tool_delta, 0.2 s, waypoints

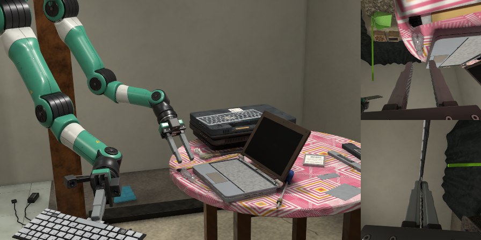R -188 468 899, 3 12 -99, 6 99 12, 2. L -3 557 1466, 35 63 -69, 91 -4 42, 31. Base. Camera 621, -1 28 96, 100 3 0

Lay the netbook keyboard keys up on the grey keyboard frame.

R499481498500500500498 L486501488 B500500500
